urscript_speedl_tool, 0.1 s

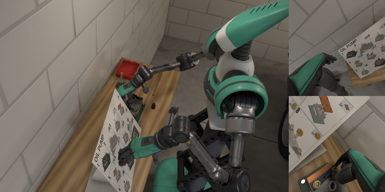R -1 1046 1078, 0 100 -1, -97 0 -23, 8, tips 14 30 125, 15 63 126, 6 43 74, -10 40 66, -21 39 59. L 68 790 554, 0 100 0, 100 0 -9, 96, tips 15 12 123, 21 -106 124, 4 -106 125, -13 -107 122, -28 -104 102. Base. Camera 1132, 7 67 74, 99 -11 0

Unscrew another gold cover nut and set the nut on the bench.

speedl(in_tool([0.000, 0.000, 0.000, 0.03, -0.02, 0.06]), a=5) # right
rq_move(247) # right
set_thumb([0.000, 0.019, -0.014]) # right
set_index([0.001, -0.026, -0.014]) # right
set_middle([0.000, 0.000, 0.000]) # right
set_ring([0.000, 0.000, 0.000]) # right
set_little([0.000, 0.000, 0.000]) # right
speedl(in_tool([0.000, 0.000, 0.000, 0.00, 0.00, 0.00]), a=5) # left
rq_move(0) # left
set_thumb([0.000, 0.000, 0.000]) # left
set_index([0.000, 0.000, 0.000]) # left
set_middle([0.000, 0.000, 0.000]) # left
set_ring([0.000, 0.000, 0.000]) # left
set_little([0.000, 0.000, 0.000]) # left
set_base([0.000, 0.000, 0.00])
